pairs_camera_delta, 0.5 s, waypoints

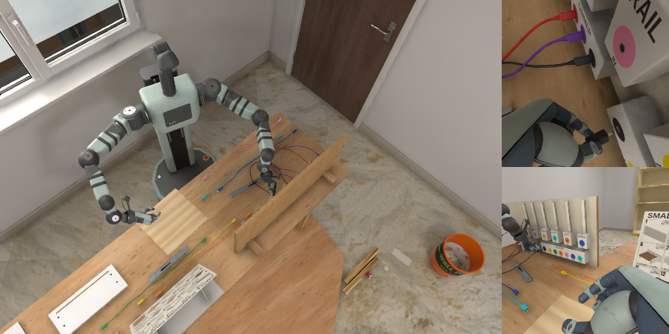R -460 216 1787, 41 -27 87, 83 50 -24, 15, tips 13 20 104, 13 59 105, 5 37 62, -8 34 55. L 119 153 2013, 3 99 16, -39 15 -91, 0, tips 13 -33 104, 13 -53 105, 6 -38 52, -8 -36 47. Base. Camera 1892, 5 -48 -88

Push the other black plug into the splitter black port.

R: position x=+0 y=+0 z=+0 rotation rx=+0.1 ry=+0.0 rz=+0.1 grip=+1 thumb thumb_x=+0 thumb_y=+0 thumb_z=+0 index index_x=+0 index_y=+0 index_z=+0 middle middle_x=+0 middle_y=-1 middle_z=+0 ring ring_x=+0 ring_y=+0 ring_z=+0 | L: position x=+6 y=+5 z=-3 rotation rx=+0.2 ry=+0.1 rz=+0.4 grip=+1 thumb thumb_x=+2 thumb_y=-15 thumb_z=-6 index index_x=+3 index_y=+15 index_z=-5 middle middle_x=+0 middle_y=+0 middle_z=+0 ring ring_x=+0 ring_y=+1 ring_z=+1 | base forward=+0 left=+0 turn_left=-0.1
